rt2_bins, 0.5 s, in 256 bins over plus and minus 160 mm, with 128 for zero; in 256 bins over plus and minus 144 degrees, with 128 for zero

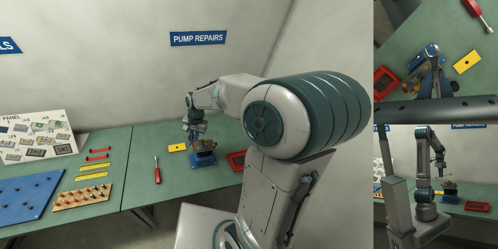R 425 207 237, -1 0 -100, 22 98 0, 13. Base. Head 11 43. Camera 5 166 724, 72 14 -68, 19 -98 0

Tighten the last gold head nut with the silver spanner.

0 127 146 117 128 128 176 255 128 128 128 128 128
